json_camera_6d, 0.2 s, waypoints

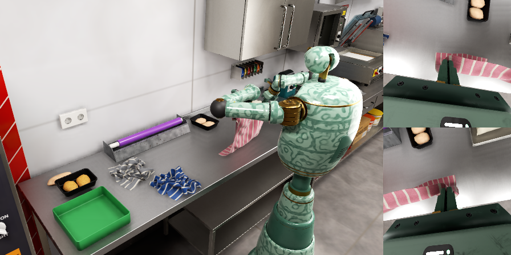R 451 -146 2019, -33 60 73, 74 -31 59, 3. L 253 -67 1862, -33 59 73, 74 -31 59, 2. Base. Camera 1105, 3 -88 -48
{"right": {"position": [0.451, -0.146, 2.019], "rotation": [-0.580, -0.740, 0.341, 0.743, -0.309, 0.593], "gripper": 0.003}, "left": {"position": [0.253, -0.067, 1.862], "rotation": [-0.580, -0.741, 0.337, 0.744, -0.313, 0.591], "gripper": 0.002}, "base": [0.000, 0.000, 0.000]}

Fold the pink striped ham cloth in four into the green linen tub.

{"right": {"position": [0.462, -0.130, 2.013], "rotation": [-0.590, -0.717, 0.371, 0.745, -0.305, 0.593], "gripper": 0.001}, "left": {"position": [0.264, -0.051, 1.857], "rotation": [-0.591, -0.718, 0.367, 0.744, -0.309, 0.593], "gripper": 0.000}, "base": [0.000, 0.000, 0.000]}
